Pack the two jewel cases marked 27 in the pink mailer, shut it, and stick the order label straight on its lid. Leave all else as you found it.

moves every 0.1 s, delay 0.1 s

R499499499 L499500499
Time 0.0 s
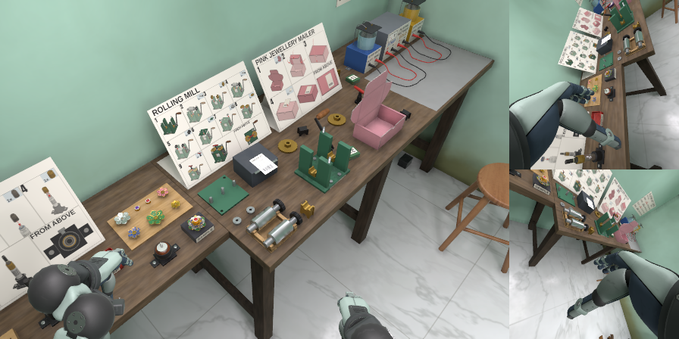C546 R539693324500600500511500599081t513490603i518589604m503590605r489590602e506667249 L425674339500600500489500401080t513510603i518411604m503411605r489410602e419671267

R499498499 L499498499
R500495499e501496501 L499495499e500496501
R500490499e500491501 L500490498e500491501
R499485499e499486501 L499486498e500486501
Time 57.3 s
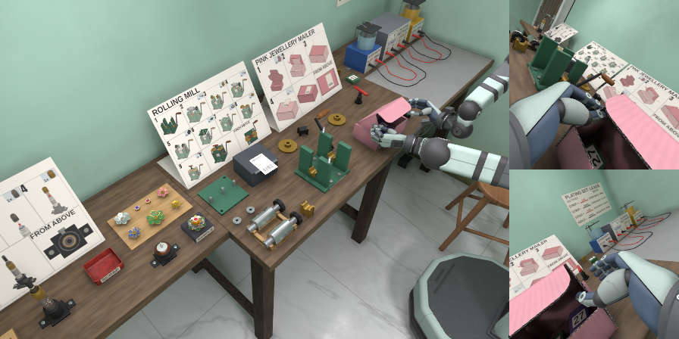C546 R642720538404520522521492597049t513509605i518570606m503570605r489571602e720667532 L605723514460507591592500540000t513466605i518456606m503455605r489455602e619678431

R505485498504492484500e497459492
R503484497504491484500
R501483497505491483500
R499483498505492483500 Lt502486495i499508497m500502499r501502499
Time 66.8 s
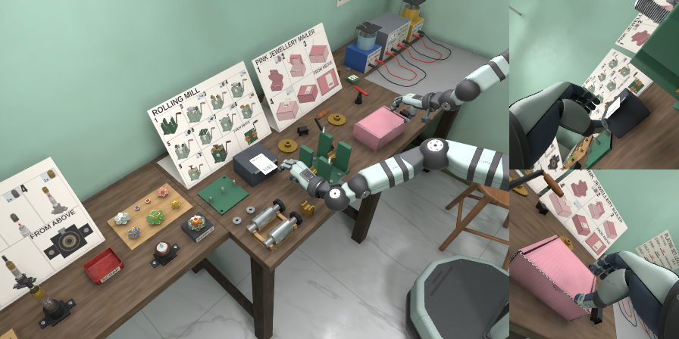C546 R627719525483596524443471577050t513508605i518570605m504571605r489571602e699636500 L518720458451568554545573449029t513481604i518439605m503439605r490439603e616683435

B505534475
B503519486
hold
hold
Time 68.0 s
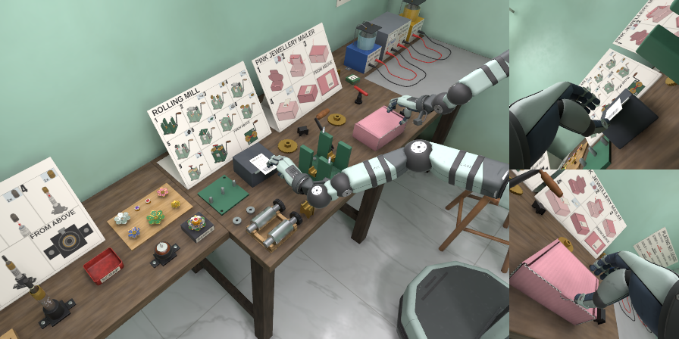C546 R624719523484596524446471579050t513508605i518570605m504571605r489571602e696636496 L512720462454568557543573447029t513481604i518439605m503439605r490439603e610683435

R501499502500497501500t500503500i500496500m500496500r500496500 L500502500
R502499505501494502500t500504500i500495500m500495500r500495500 L499504502
R504498510501489503500t500504500i500495500m499495500r500495500 L498507505
R506499513501485504500t500504500i500495500m499495500r500495500 L496509508500499500500
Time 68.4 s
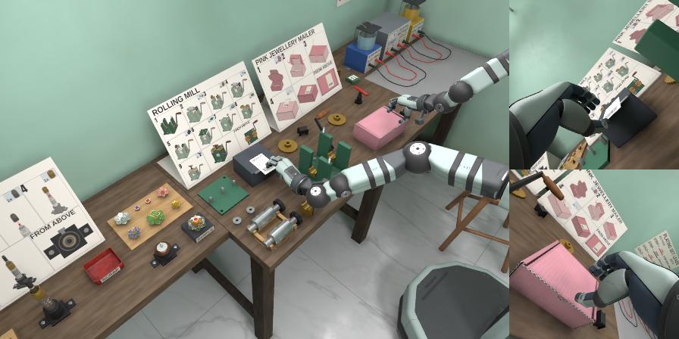C546 R624719525480595524440469574042t513511605i518566605m504566606r489567602e700635499 L511723463454568557543573447029t513481604i518439605m503439605r490439603e609684434

R506499515502483504500t500504500i500495500m500495500r500495500 L495509508
R505499516502482505500t500504500i500495500m500495500r500495500 L495506508t500499500i500501500m500502500r500503500
R505499516501481505500t500504500i500495500m500494500r500495500 L495503507t500496500i500504500m500505500r500506500
R506500516501481505500t500505500i500495500m500494500r500495500 L496501507
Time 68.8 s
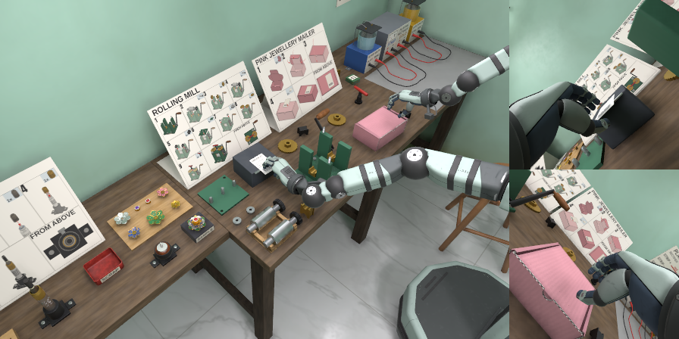C546 R626719532468593519425463555032t513516605i518559605m503560606r489560602e712635509 L508726466453568556544573448026t513480604i518441605m503441605r490442603e606687430

R506500516502481505500t500505500i500495500m500494500r500495500 L498499505t500496500i500504500m500505500r500506500
R506500517502481506500t500505500i500495500m500494500r500495500 L499499502t500497500i500504500m500505500r500506500
R505499517502481506500t500505500i500494500m500494500r500495500 Lt500497500i500504500m500505500r500506500
R505499517501481505500t500505500i500494500m500494500r500495500 Lt500497500i500504500m500505500r500506499
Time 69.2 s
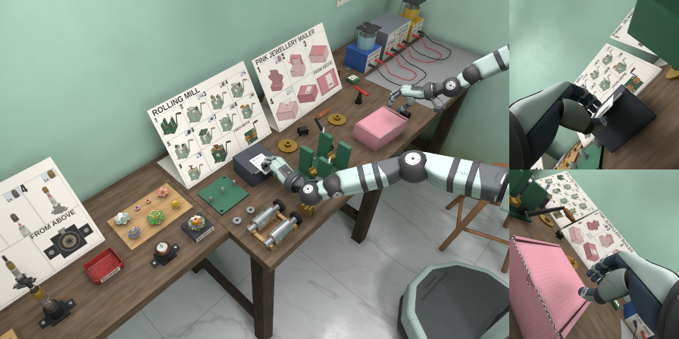C546 R627719539457589512416455532019t513522605i518553606m503552606r489554602e721640516 L507727468453568556544573447016t513476604i517446605m503448605r490449603e605687429

R505499516501481505500t500505500i500494500m500494500r500495500 Lt500497500i500504500m500505500r500506499
R506499516502481505500t500506500i500494500m500494500r500495500 Lt499497500i500504500m500505500r500506500
R506498515502481506500t500506500i500494500m500494500r500495500 L501497500t499496500i500504500m500505500r500505500
R505497516502481506500t500506500i500494500m500495500r500495500 Lt500496500i500504500m500506500
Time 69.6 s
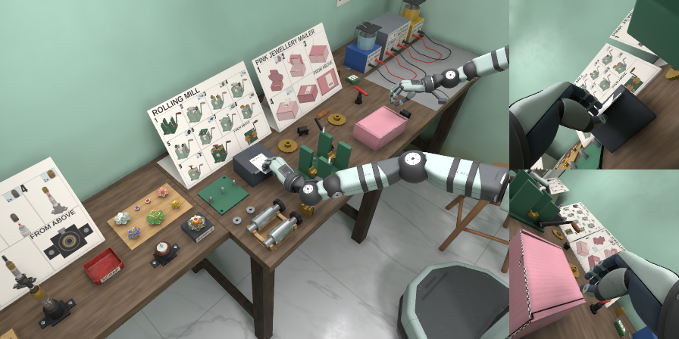C546 R629718546448586500415449507005t513528605i518546606m503545606r489548602e725650521 L507726468453568556544573447007t512472604i517451605m503454605r489456602e605687429

R505497515502482505500t500506499m500497499r500494500 L502497499t500496500i500504500
R505497513502484504500t499506499 L502497499t500496500i500504500m501501499
R504497509501488503500t500504500 Lt500495500i500505500m501501499
R503498505500492502500t500505499i499497499m500498500 Lt500494500
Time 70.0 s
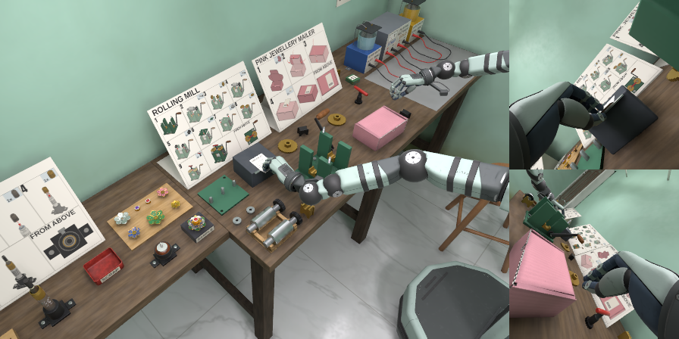C546 R630717552444582490419443486000t512533605i518542605m503542605r489542602e724663524 L507725468453568556544573447001t512469605i518455605m503456606r489458602e605687429

R502499501500496501500 Lt501497499i500501499m500503499
Ri500498499 Lt501493497i500502498m500504498r500502499
R501499499m500500499 Lt502489495i500505497m500505497
Lm500504498
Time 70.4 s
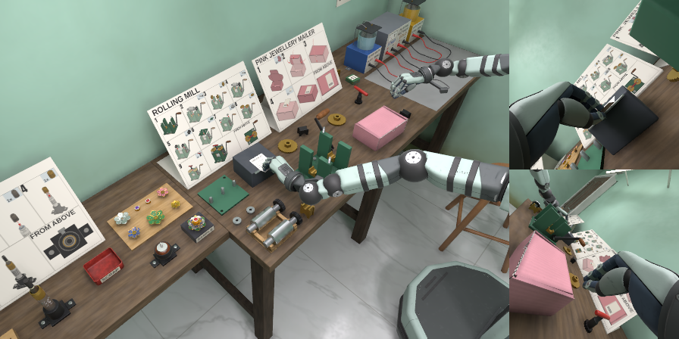C546 R631717553444582488420443483000t512533605i518541605m503541605r489542602e724666524 L507725468453568556544573447000t512468604i518457604m503456605r489458602e605687429

Lm500505498r501502499
hold
hold
Lt501491497
R501499498
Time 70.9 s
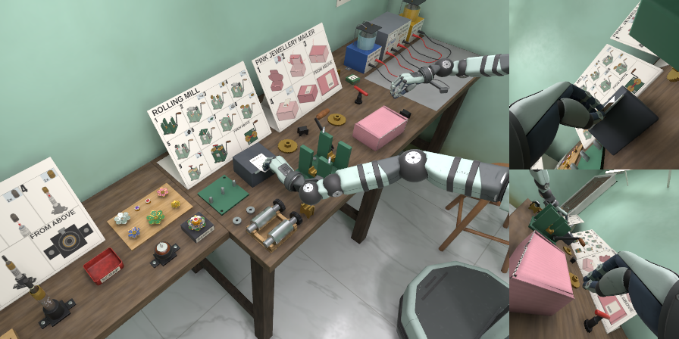C546 R631717553444582488420443483000t512533605i518540605m503541604r489542602e724666524 L507725468453568556543573447000t512467604i518457604m503456605r490458602e605687429

R501498497
hold
hold
Rt501504498
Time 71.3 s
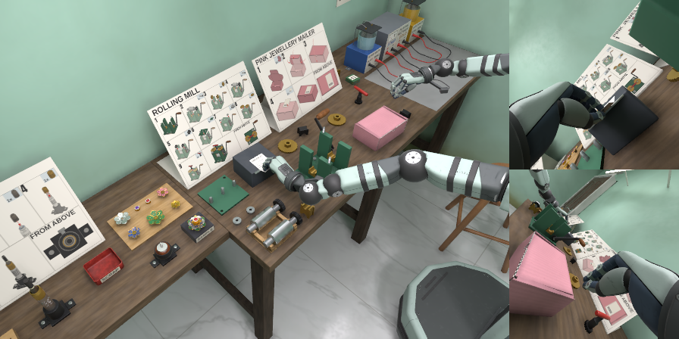C546 R631717552444582488420443483000t512533604i518540605m503541604r489542602e724666524 L507725468453568556543573447000t512467604i518457604m503456605r490458602e605687429

hold
Rm500499500
hold
L501499499e498497497
Le494490495
Ri500501500 Li499503499e492488493
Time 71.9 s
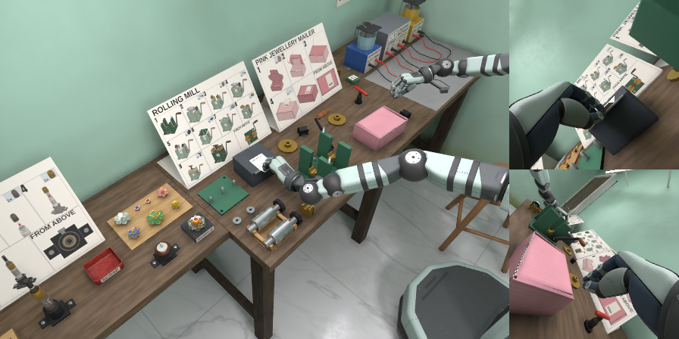C546 R631717553444582488420443483000t512533604i518540605m503541605r489542602e724666524 L507726468453568556544573448000t512467604i518457604m503456605r490458602e604684429

L501499499500500500500e493488492
Rt500504499 L501498499e492488491
Le491489489
Le490491486
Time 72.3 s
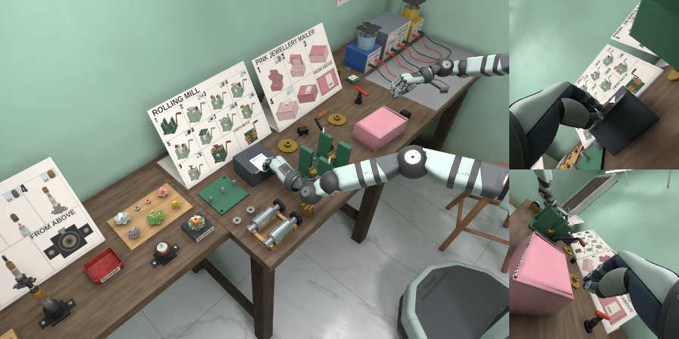C546 R631717552444582488420443483000t512533604i518540605m503541605r489542602e724666524 L507726468453568556543573448000t512467604i517457604m503457605r490458602e601679425

Le490493485
L501498499e490494485
L501498499500500500500e490496483
Le491498483
